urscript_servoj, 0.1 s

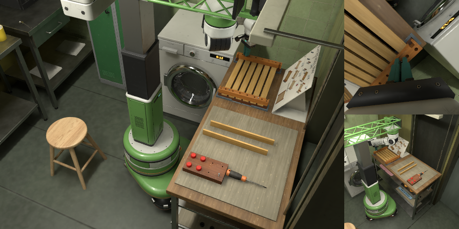R joints -119 70 100 57 -78 -72 7, 379 570 940, 0 0 -100, -78 62 0, 8. Torso joints 605. Base. Camera 673 -1287 2311, -28 62 -73, 91 40 -1
servoj([-2.0829, 1.2273, 1.7376, 1.0032, -1.3578, -1.2507, 0.1152])
rq_move(234)
set_torso([0.605])
set_base([0.000, 0.000, 0.0000])

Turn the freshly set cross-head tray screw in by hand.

servoj([-2.0798, 1.2392, 1.7594, 1.0017, -1.3802, -1.2383, 0.5936])
rq_move(241)
set_base([0.000, 0.000, -0.0002])
